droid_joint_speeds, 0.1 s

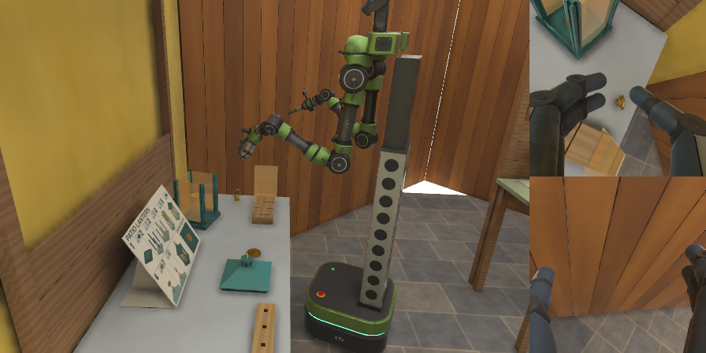R joints 18 -9 141 18 -74 74, 519 -381 398, 69 -62 -37, -52 -79 33, 126, tips 0 -75 146, 12 74 147, -12 74 147. L joints 15 -2 124 30 -67 112, 572 319 291, 54 27 -80, 67 -70 22, 23, tips 0 21 145, 12 -19 146, -12 -19 146. Torso joints 737. Base. Camera -256 1855 875, 38 -85 -37, -91 -42 2

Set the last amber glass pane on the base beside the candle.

[0.00, 0.00, 0.00, 0.00, 0.00, 0.00, 0.00, 0.000, 0.000, 0.000, 0.000, 0.000, 0.000, 0.000, 0.000, 0.000, -0.27, -0.50, 0.36, 0.16, 0.00, -0.48, 0.80, 0.000, 0.000, 0.000, 0.000, 0.000, 0.000, 0.000, 0.000, 0.000, 0.000, 0.000, 0.000, 0.00]
